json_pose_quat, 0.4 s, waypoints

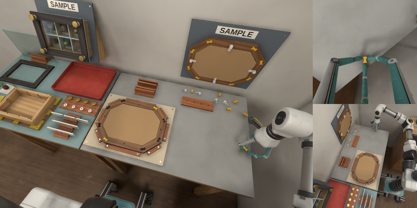R 503 -601 865, 0 0 -100, 30 -95 0, 21, tips 0 -17 199, 14 8 199, -15 8 199. Base. Camera 186 -238 1583, 53 13 -84, 25 -97 1
{"arm": {"position": [0.503, -0.601, 0.865], "rotation": [0.000, -0.989, -0.150, 0.002], "gripper": 0.021, "thumb": [0.000, -0.017, 0.199], "index": [0.014, 0.008, 0.199], "middle": [-0.015, 0.008, 0.199]}, "base": [0.000, 0.000, 0.000]}

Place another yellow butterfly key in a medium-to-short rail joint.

{"arm": {"position": [0.503, -0.601, 0.866], "rotation": [0.000, -0.987, -0.158, 0.001], "gripper": 0.008, "thumb": [0.000, -0.010, 0.199], "index": [0.009, 0.005, 0.199], "middle": [-0.009, 0.005, 0.199]}}
